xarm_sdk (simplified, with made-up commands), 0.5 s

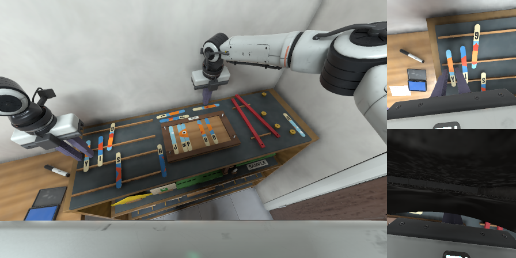R 625 -54 32, 19 5 -98, 26 -97 0, 0. L 359 370 38, 0 0 -100, 33 -94 0, 25. Base. Head 0 54. Camera 143 0 488, 58 0 -81, 0 -100 0
right.set_servo_cartesian([624.7, -54.0, 31.9, 179.9, -11.5, 15.2])
right.set_gripper_position(0)
left.set_servo_cartesian([359.3, 370.2, 37.7, 179.9, 0.1, 19.1])
left.set_gripper_position(166)
base.move(0.0, 0.0, 0.0)
head.move(0.0, 54.3)

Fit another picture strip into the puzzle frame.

right.set_servo_cartesian([625.0, -54.0, 25.1, 179.8, -11.5, 15.2])
left.set_servo_cartesian([359.3, 370.2, 31.8, 179.9, 0.1, 19.1])
left.set_gripper_position(0)
base.move(-0.2, 0.0, 0.0)
head.move(-0.2, 54.2)
